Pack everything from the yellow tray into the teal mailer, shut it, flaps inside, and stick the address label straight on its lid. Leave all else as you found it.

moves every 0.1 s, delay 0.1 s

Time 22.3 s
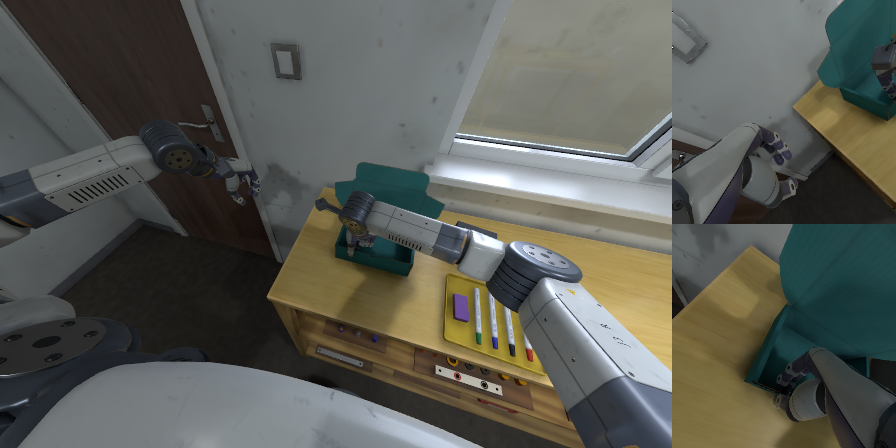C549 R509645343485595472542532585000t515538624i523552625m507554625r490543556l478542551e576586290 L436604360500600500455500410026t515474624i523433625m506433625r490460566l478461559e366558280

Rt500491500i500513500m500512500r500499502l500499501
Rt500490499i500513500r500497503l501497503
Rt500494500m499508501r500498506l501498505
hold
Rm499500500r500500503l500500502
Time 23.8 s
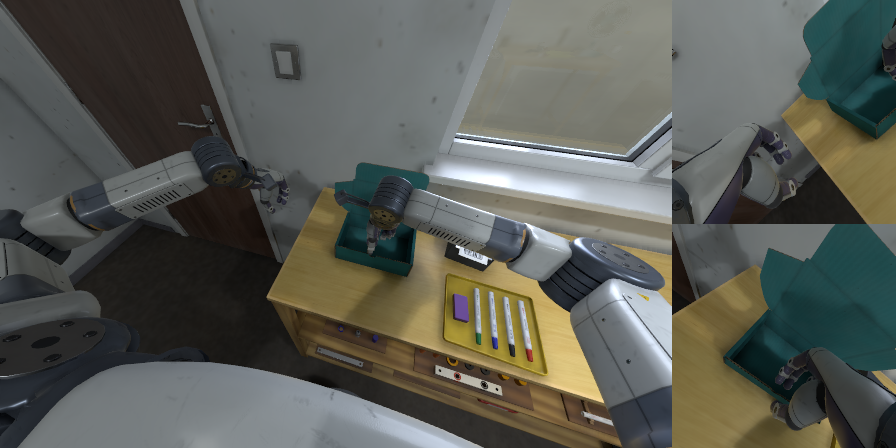C549 R523630336491596474523528593023t515528624i524566626m506566625r490540566l479539560e595579284 L455611360500600500455500410027t515474624i523433625m506432625r490460566l478461559e374571292

R543506480504481500500
R544506480504481500500
R544507479504481500500
R543506478504481500500
R543506479504481500500
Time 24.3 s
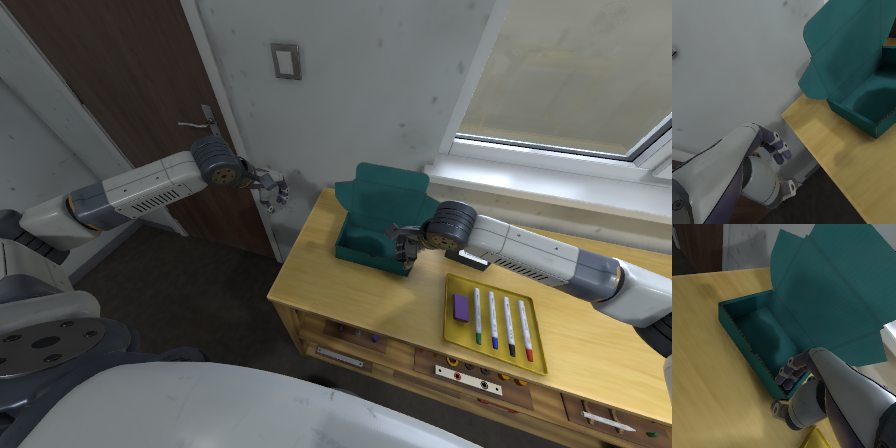C549 R545633326499598479491521597023t515528624i524566626m506566625r490540566l479539560e617577265 L455611360500600500455500410027t515474624i523433625m506432625r490460566l478461559e374571292

R544506479504481501500e530487451 L500500500
R544506479504481501500
R544506479504481502500
R544507479504481502500
R544506479504481502500
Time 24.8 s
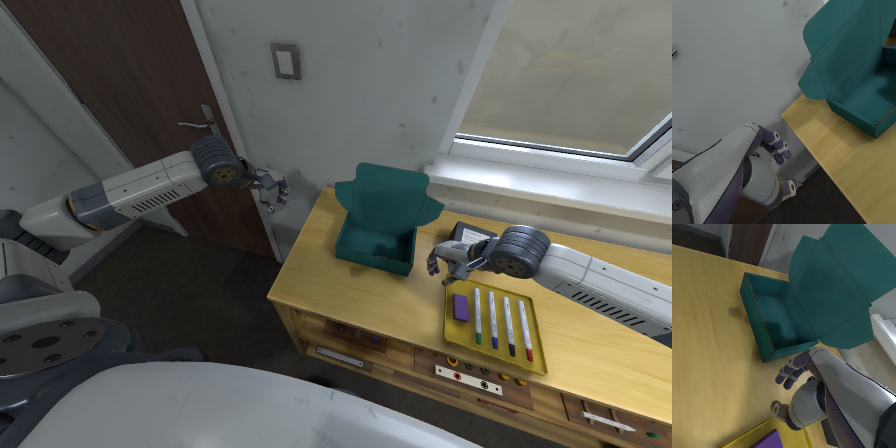C549 R567636316504599487459513590023t515528624i524566626m506566625r490540566l479539560e631571240 L455611360500600500455500410027t515474624i523433625m506432625r490460566l478461559e374571292

R544506479503481502500
R544506480503481503500
R545507480503480503500
R544507480503480503500
R544507479503480503500
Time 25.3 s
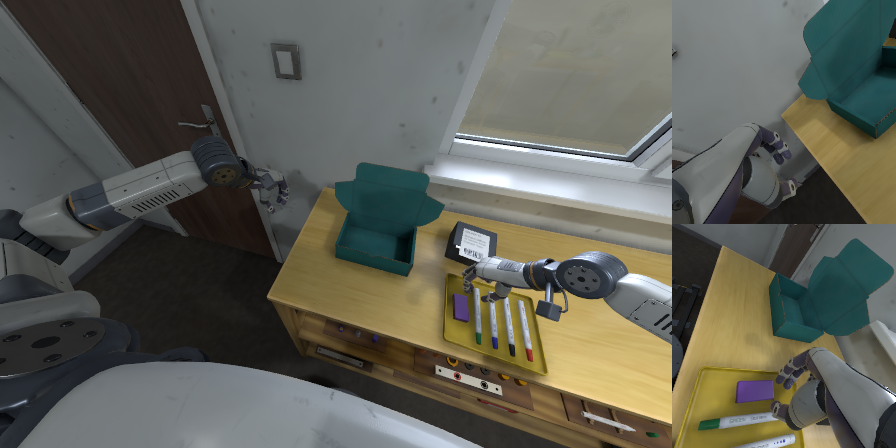C549 R589639306502600494432506573023t515528624i524566626m506566625r490540566l479539560e636566220 L455611360500600500455500410027t515474624i523433625m506432625r490460566l478461559e374571293

R544506479503480503500
R544506479503480503500
R544506480503480503500
R545507479503481503500
R535505484503485502500e500500500
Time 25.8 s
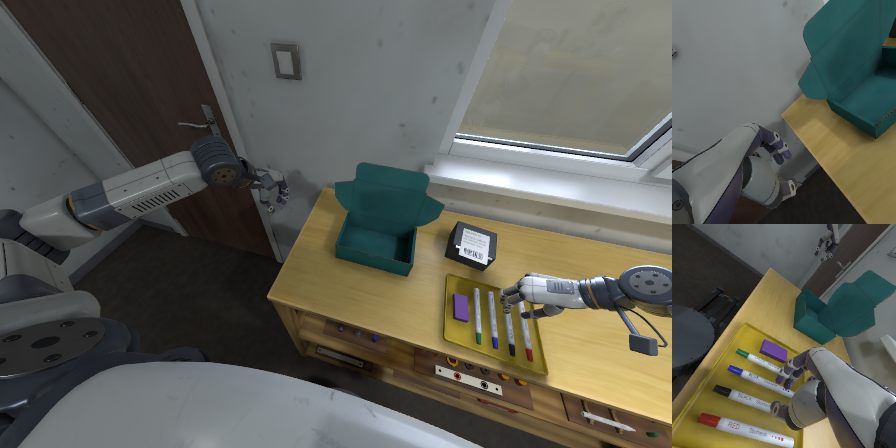C549 R611642296498600499411498546023t515528624i524566626m506566625r490540566l479539560e636565212 L455611360500600500455500410027t515474624i523433625m506432625r490460566l478461559e374571293

R519503491501491501500e500499502
Re500499502
hold
hold
R498514497500501500500
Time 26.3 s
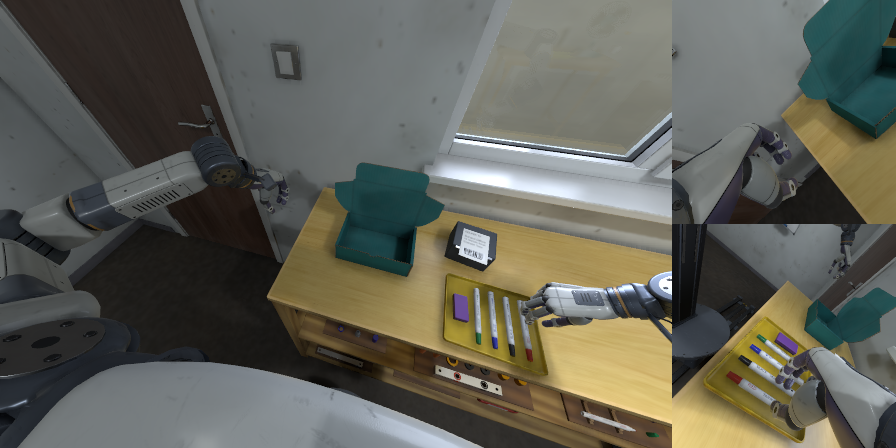C549 R620643291496600501406495533023t515528624i524566626m506566625r490540566l479539560e636565212 L455611360500600500455500410027t515474624i523433625m506432625r490460566l478461559e374571292

R496527493500502500500
R496533493
R498526498
R500516500
hold
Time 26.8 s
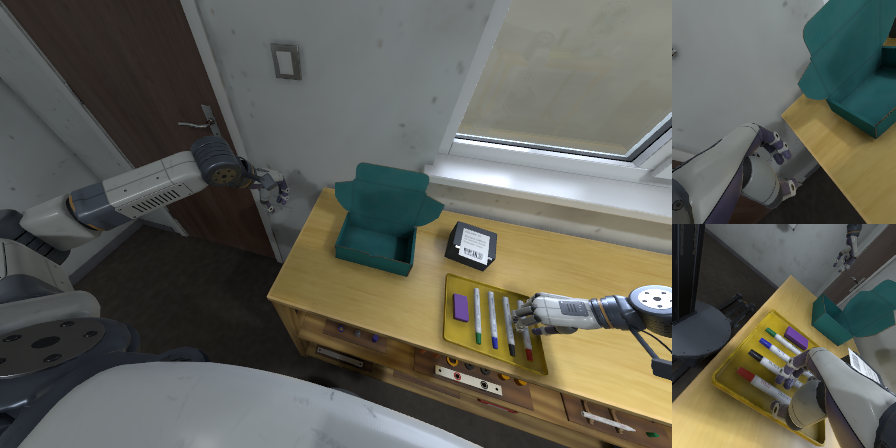C549 R619654290495600501406495535023t515528624i524566626m506566625r490540566l479539560e636569214 L455611360500600500455500410027t515474624i523433625m506432625r490460566l478461559e374571293

hold
Rm500501501
hold
Rt499504501i500493500m500496501
Rt499504500
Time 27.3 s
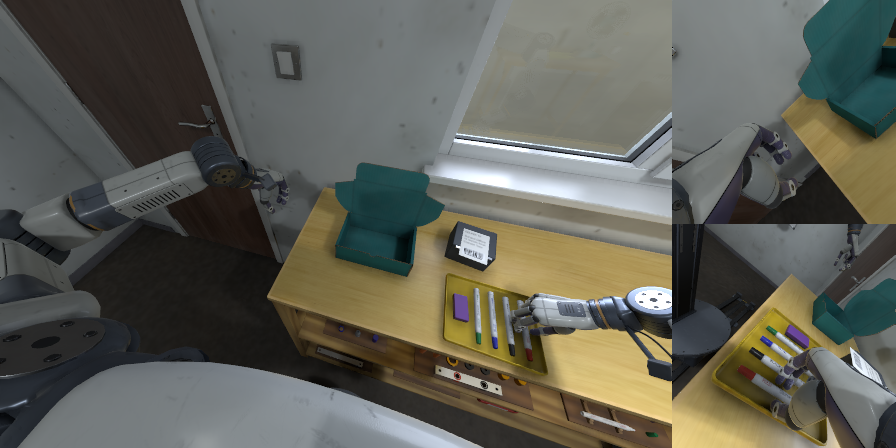C549 R619654290496600502406495535022t516528624i524566626m506565625r490540566l479539560e636569214 L455611360500600500455500410027t515474624i523433625m506432625r490460566l478461559e374571293

Rt499505500i500493499m500495500
Rt499506500i500493500m500494500
Ri500494500m500494500
Rt499506500i500498500m500495500
Rt500504499i499496499m500499499
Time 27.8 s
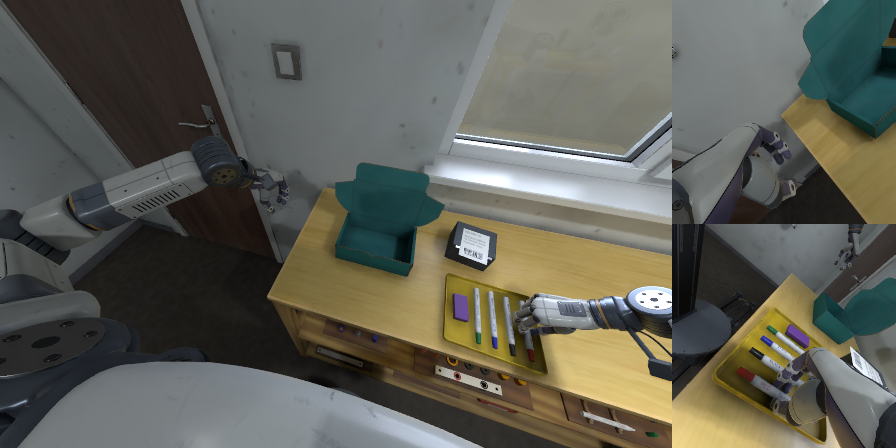C549 R620654290496600501406496535012t516531625i525557626m506558626r490540566l479539560e636569214 L455611360500600500455500410027t515474624i523433625m506432625r490460566l478461559e375571293

R499506500t500510497i499495498m500497498r500500499l500500499
Rt501516495i498492497m499495497r500500497l500500497
Rt501519494i498491497m499493497
Rm499494497r500500497
Rr500500497l501501498
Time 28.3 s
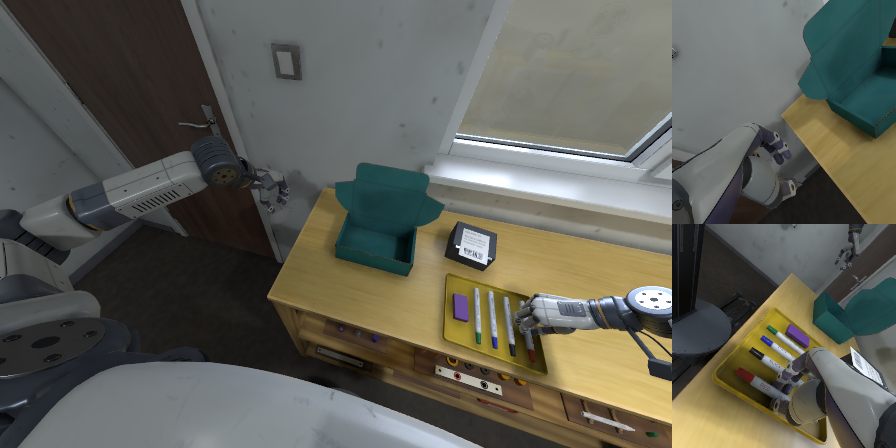C549 R620654290497600501406496535009t515531625i524555626m506556625r490540563l479539557e636569214 L455611360500600500455500410027t515474624i523433625m506432625r490460566l478461559e374571293

Rl501501498
Rr500500497l501501498
Rr500501497l500500498 L501500501
R498503501
R496488502500501501500r500501497l500500498
R491473506500504501500
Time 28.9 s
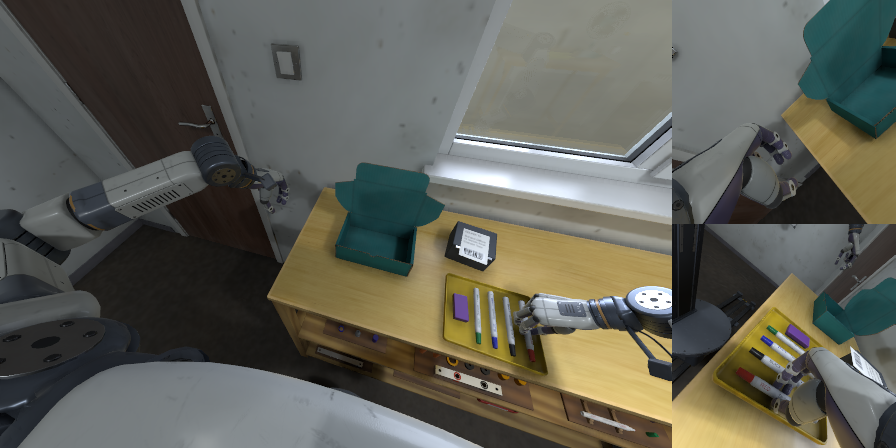C549 R620654290496600501406496535009t515532625i524555626m506556625r490541559l479540554e636569214 L455611360500600500455500410027t515474624i523433625m506432625r490460566l478461559e375571293

R479467515500510500500
R465475522500516500500r500501499l500501499
R457482527500520500500e501494505
R456485529500521500500
R456486530500521500500i498491496r499501499l500501499
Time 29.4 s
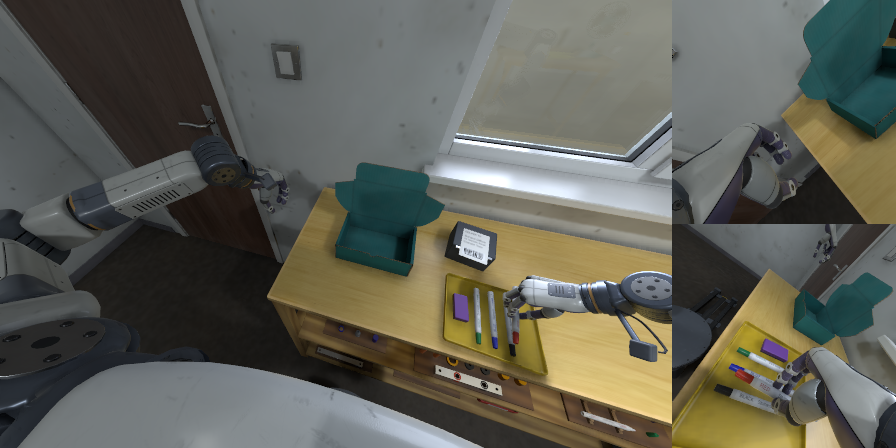C549 R607642298497600501415497553009t515532625i524555626m506556625r490542557l478541552e637565212 L455611360500600500455500410027t515474624i523433625m506432625r490460566l478461559e374571293

R457486529500521500500
R456485529500521500500
R455485529500522500500
R456487529500521500500
R456488530500521500500
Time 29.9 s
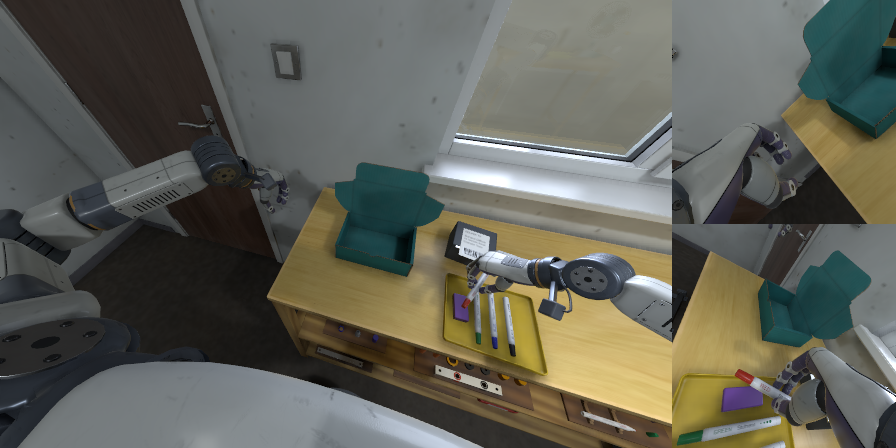C549 R585635312498600502439498579009t515532625i525555626m506556625r490543556l478542551e636566222 L455611360500600500455500410027t515474624i523433625m506432625r490460566l478461559e374571293

R456490530499522500500
R456492531499522500500e484515550
R456496531500522500500e478518553
R456498532500522500500e473517555
R456499532500522500500e467519555
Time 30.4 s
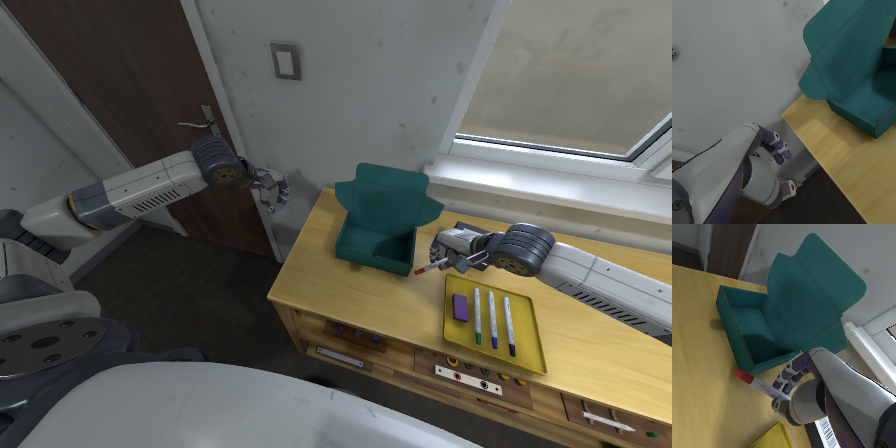C549 R563631327499600501471499596009t515532625i525555626m506557625r490543556l478542551e629573245 L455611360500600500455500410027t515474624i523433625m506432625r490460566l478461559e374571293

R456499532500521500500
R456501531499521500500
R456502532499521500500
R457505533499521499500e447511547
R459512532500520499500e445511541
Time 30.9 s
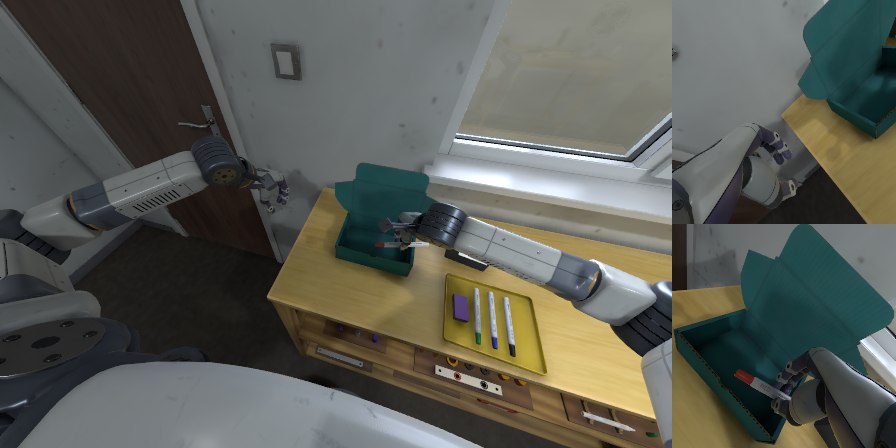C549 R541631343499600500508500600009t515532625i525555626m506557625r490543556l478542551e609582271 L455611360500600500455500410027t515474624i523433625m506432625r490460566l478461559e374571293

R471527528500515499500e455514526
R484541523500509500500t503518494e466520512
R497550517500504500500e479521501
R502551512e485521497
R503534506e493513497
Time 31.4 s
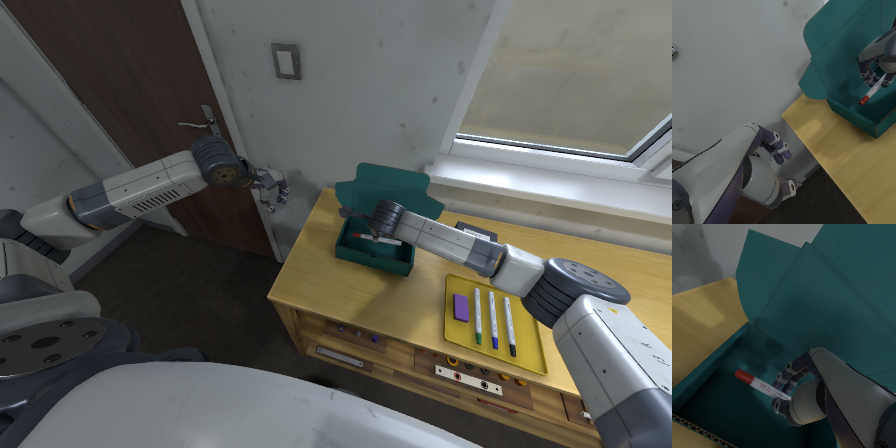C549 R529645356500600499530501595009t515532625i525555626m506557625r490543556l478542551e589589283 L455611360500600500455500410027t515474624i523433625m506432625r490460566l478461559e374571293

R502516502
hold
hold
hold
hold
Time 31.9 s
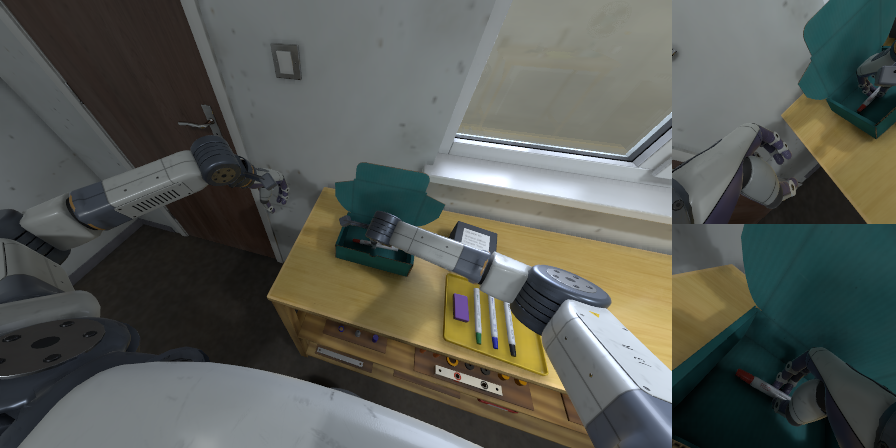C549 R529654358500600500530500595009t515532625i525555626m506557625r490543556l478542551e587593282 L455611360500600500455500410027t515474624i523433625m506432625r490460566l478461559e374571293

Rt502513496i498493497m500495498
R500499500t501504499i499497499m500498499
Rt500499500i500501500m500501500
R500494499t500497500i500503500m500503500
R499476496t500496500i500505500m500505500
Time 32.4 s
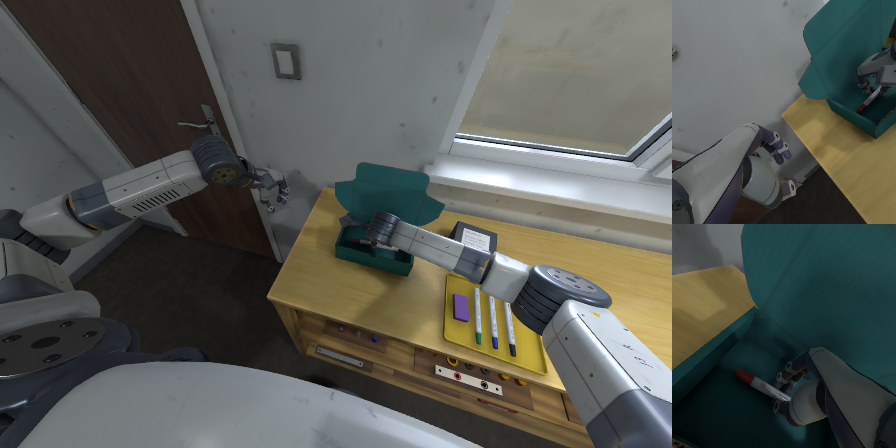C549 R529653358500600500530500595012t515531625i525556626m506558625r490543556l478542551e587592282 L455611360500600500455500410027t515474624i523433625m506432625r490460566l478461559e374571293

R499455493t500494500i500511500m500508500r500500503l501498502
R503444488500497500500t500497500i499508500r500499504l500499503e519476501
R509449482500493500500t500500499r500498507l501498506e527474496
R522467475500487500500r500499504l500499503
R533486470500482500500r500501504
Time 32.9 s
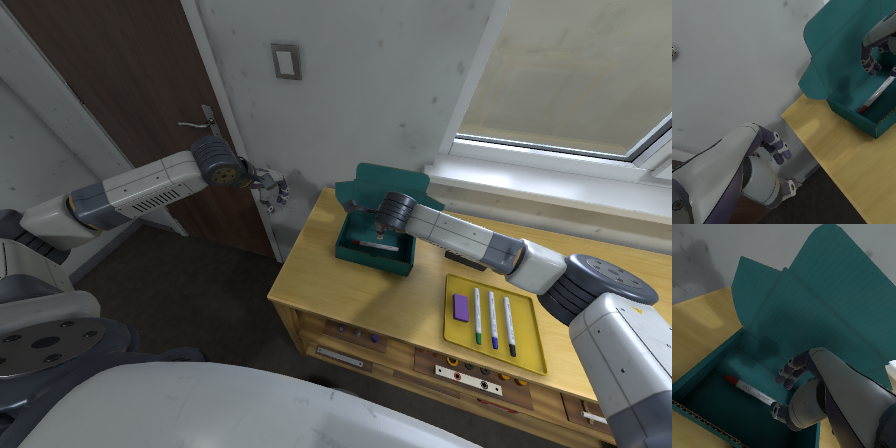C549 R531632352500600501524499597024t515527624i524566626m506566625r490541561l478540555e594584282 L455611360500600500455500410027t515474624i523433625m506432625r490460566l478461559e374571293

R540497468500480500500r500500502l501499503
R540500468500479500500r500500502
R539501468500479500500
R539501468500479500500r500500501e541483451
R539502468500479500500r500499501l500500501
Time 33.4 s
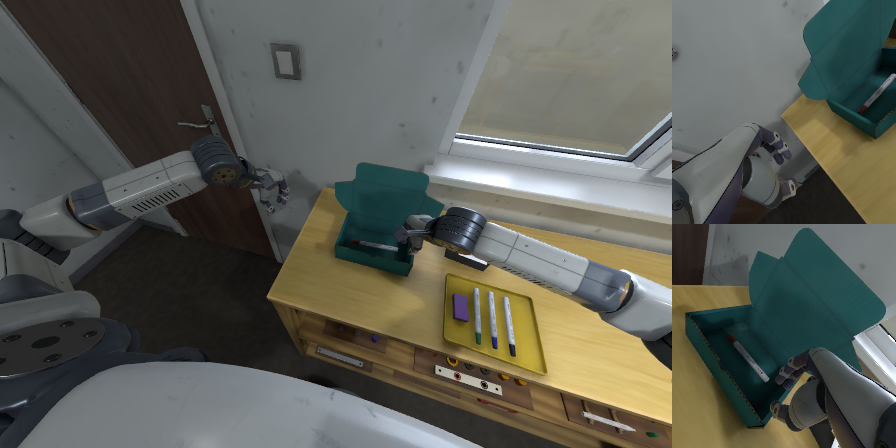C549 R550630337500600501490499599024t515528624i524566626m506566625r490541564l479539559e617580263 L455611360500600500455500410027t515474624i523433625m506432625r490460566l478461559e374571293

R539503469500479501500
R539505470500479501500r500499501
R540506472501480501500
R540508472501479501500
R541510472500479500500
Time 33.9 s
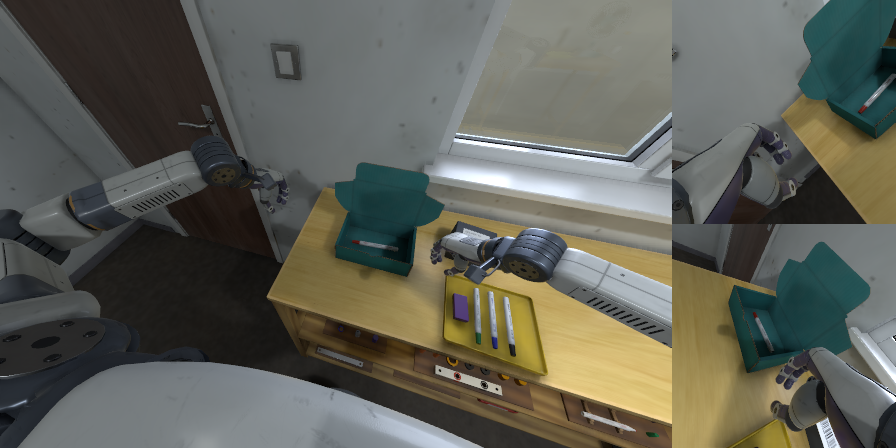C549 R570632321499600502455497589024t515528624i524566626m506566625r490540566l479539559e632571238 L455611360500600500455500410027t515474624i523433625m506432625r490460566l478461559e374571293

R541510473500479500500
R541511473500479500500
R541511473500479501500
R540511473500479501500
R540511472500478500500
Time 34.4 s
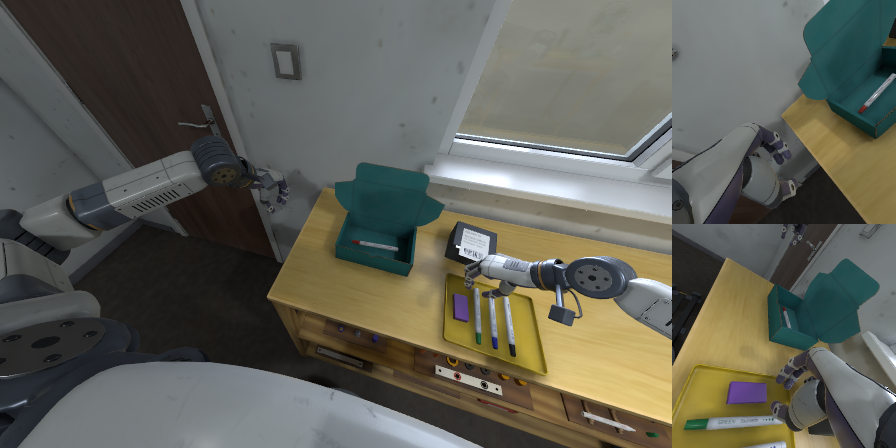C549 R590638308497600502427497568024t515528624i524566626m506566625r490540566l479539559e636566220 L455611360500600500455500410027t515474624i523433625m506432625r490460566l478461559e374571293

R540510472501478500500
R540510472501478500500
R538510474500480501500
R524507484500487500500
R510503494
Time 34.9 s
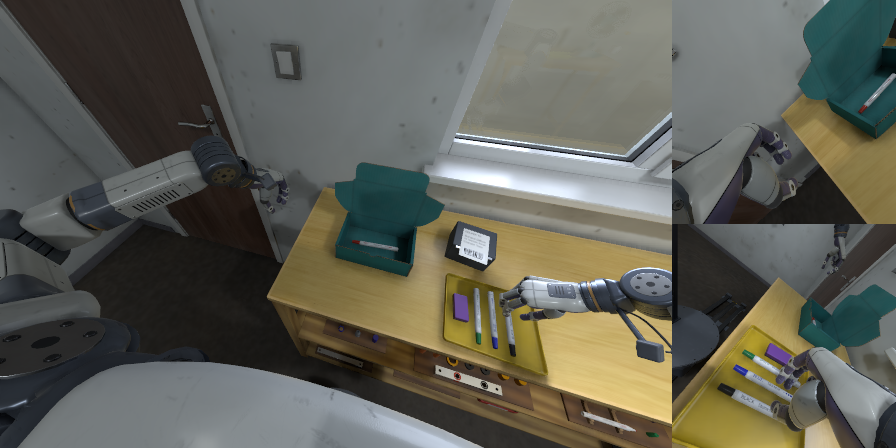C549 R609643294495600502408495538024t515528624i524566626m506566625r490540566l479539559e636565213 L455611360500600500455500410027t515474624i523433625m506432625r490460566l478461559e374571293

Re501496502
Le499497500
hold
hold
hold
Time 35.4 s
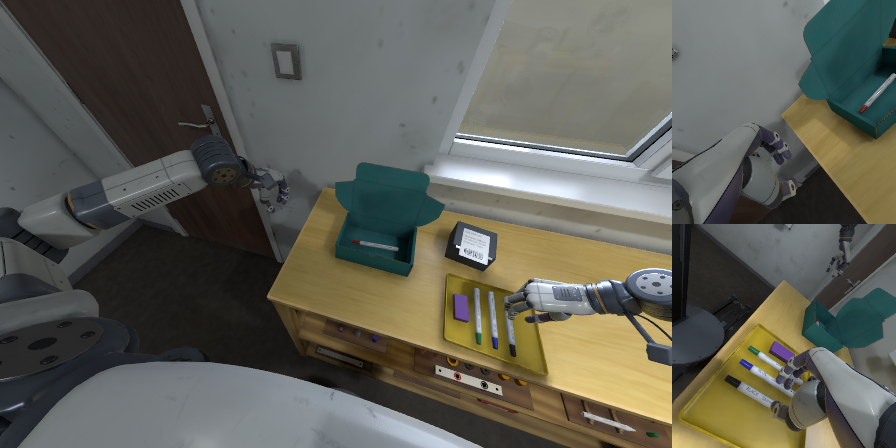C549 R611643294496600502407496536024t515528624i524566626m506566625r490540566l479539559e637564213 L455611360500600500455500410027t515474624i523433625m506432625r490460566l478461559e374570293

hold
R499514497500499500500
R499527495500498500500
R499532496
R500526499
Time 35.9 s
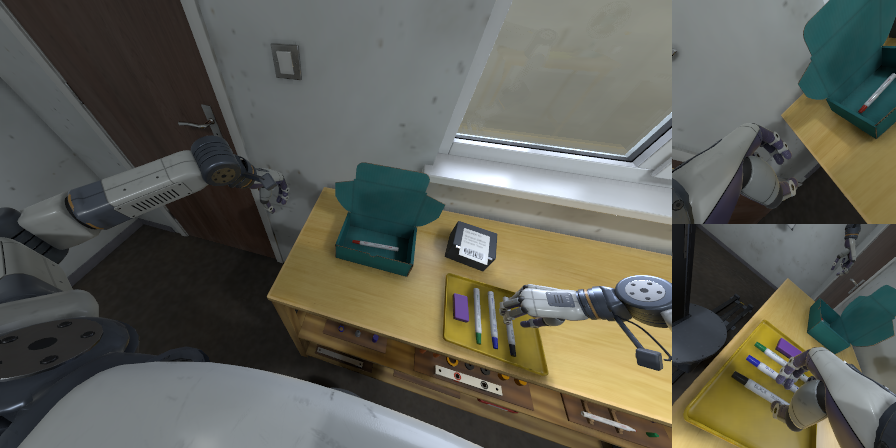C549 R610649292496600501406496535024t515528624i524566626m506566625r490540566l479539559e636566214 L455611360500600500455500410027t515474624i523433625m506432625r490460566l478461559e374570293

R500515500
hold
Rt500500501
R500503500t500500501m501500500
hold
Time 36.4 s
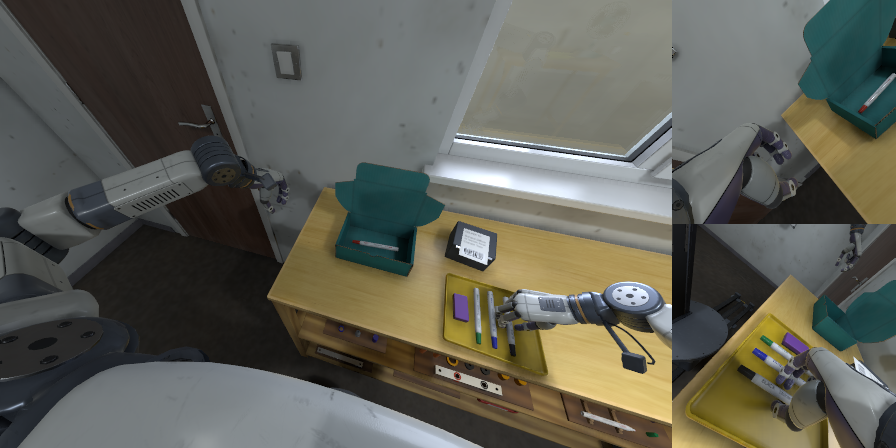C549 R611654293496600502406496535023t515528624i524566626m506566625r490540566l479539559e636568216 L455611360500600500455500410027t515474624i523433625m506432625r490460566l478461559e374570293

hold
Rt499504500i500494500m500495500
Rt499505500
Ri500494500m500495500
Rt500506500i500494500m500495500
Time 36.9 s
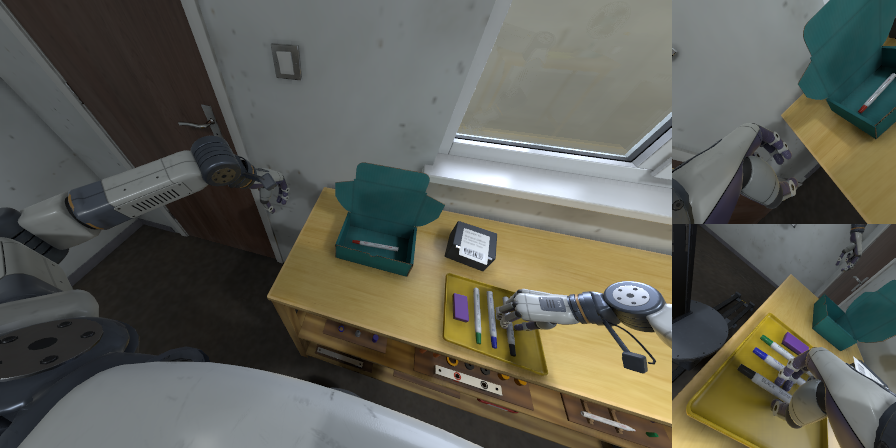C549 R611654293497600502406496535017t515530625i524561626m507562625r490540566l479539559e636568216 L455611360500600500455500410027t515474624i523433625m506432625r490460566l478461559e374570293

Rt500506500i500494500m500495500
Rt500507500i500494500m500495500
Rt500503499i500498499m500494500
Rt500508498i499496499m499498499
Rt500513496i499495498m499497498r500500498l500501498
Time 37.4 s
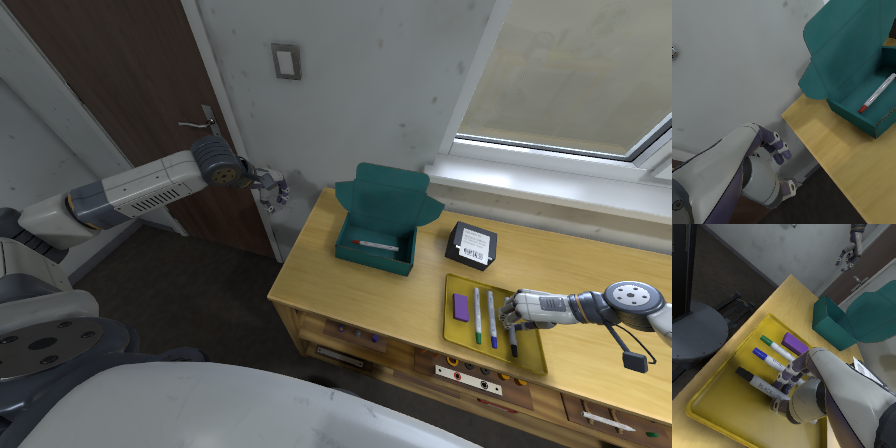C549 R611654293497600502406496535011t516530626i524556626m507556626r490540566l479539559e636568216 L455611360500600500455500410027t515474624i523433625m506432625r490460566l478461559e374570293

Rt501519494i498492497m499495496r500500497l501500497
Rt501519494l501501497
Rt501519494i498492497m500494497r500500497l501501497
Rr500500497
Rl500500498
Ri499491497r500500497l500500498
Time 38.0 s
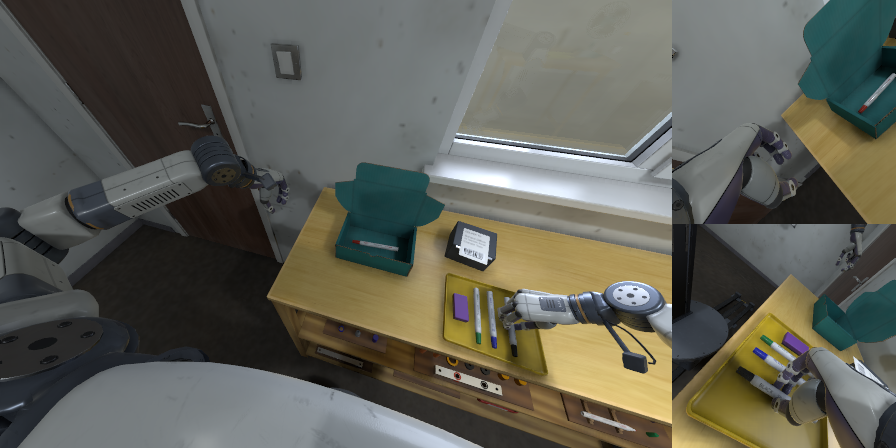C549 R611654292497600502406496535009t515532625i523556626m506556625r490540562l479540555e636568216 L455611360500600500455500410027t515474624i523433625m506432625r490460566l478461559e374570293

R498501500
R496487502500501501500r500501497l500501498
R492471505500503501500
R481467514500510500500
R469474521499516500500m499493497r500501498l500501498
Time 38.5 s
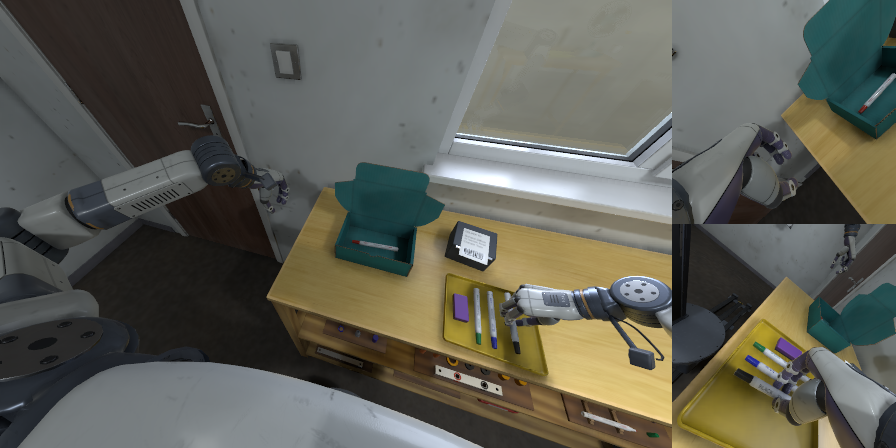C549 R608647294496600502408496538009t515533625i524556626m507557625r490541558l478541552e636566214 L455611360500600500455500410027t515474624i523433625m506432625r490460566l478461559e374570292

R462482526500520500500
R462484528500521500500
R461485528500521500500t503518495r500502499
R461485527500521500500
R460485526500521500500
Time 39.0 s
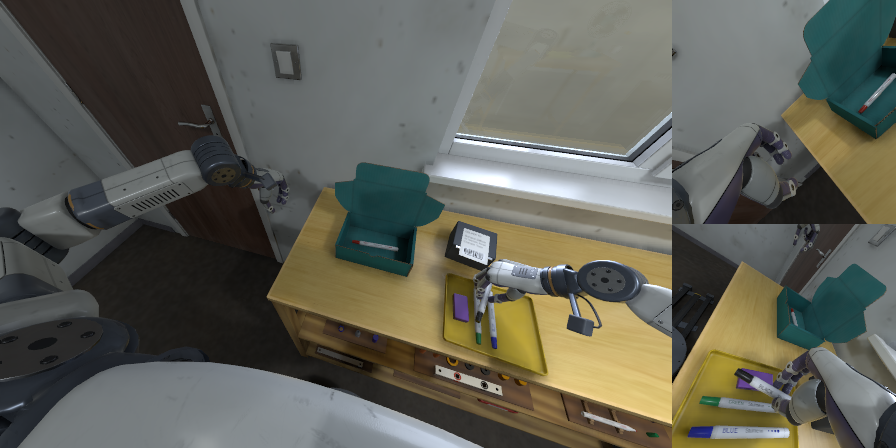C549 R590638307497600502426497567009t515533625i524556626m506557625r490542556l478542551e636565218 L455611360500600500455500410027t515474624i523433625m506432625r490460566l478461559e374570293

R461486527500521500500
R461487528499521500500e495503535
R461489528499521500500
R461491528500522500500
R460494528500522500500
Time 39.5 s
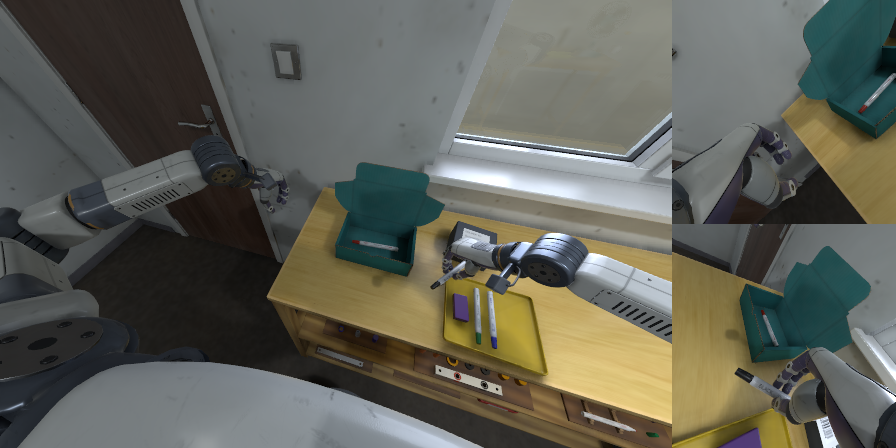C549 R570632320499600501453498589009t515533625i524556626m506557625r490543556l478542551e634567233 L455611360500600500455500410027t515474624i523433625m506432625r490460566l478461559e374570293

R460497528500522500500
R459499529499521500500
R460500529499521500500e467517552
R459500529500521500500e463513552
R459500529500521499500e459513550
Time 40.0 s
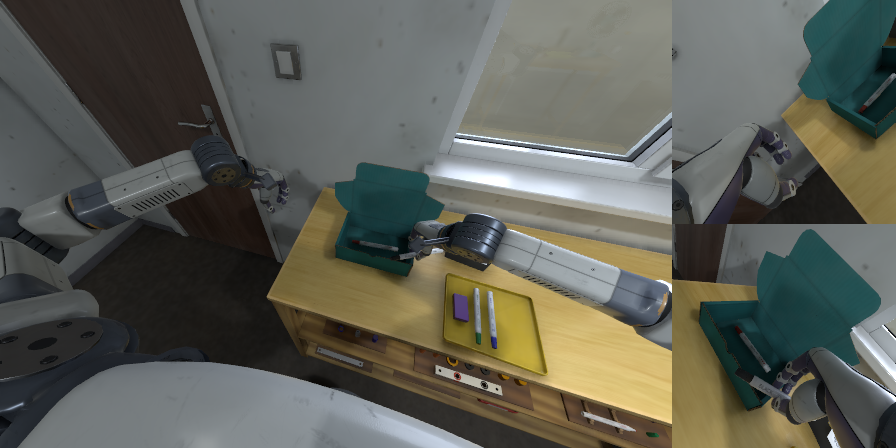C549 R550631334499600500488499599009t515533625i524556626m506557625r490543556l478542551e623576257 L455611360500600500455500410027t515474624i523433625m506432625r490460566l478461559e374570293

R459501528500521499500e454514547
R460504528499521500500e450513543
R462510527500520500500e449513537
R470526521500516500500e455518525
R480542513500510500500e466522512
